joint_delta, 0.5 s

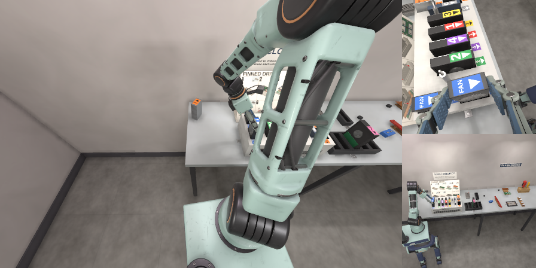R joints 25 22 24 118 -51 63 -52, 401 -191 192, -15 -56 -81, -99 14 8, 65. Torso joints 360. Base. Head -9 53. Camera -7 124 689, 60 -9 -79, -15 -99 0

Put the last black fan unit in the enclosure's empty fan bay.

R482517478561431420614491 B500500500
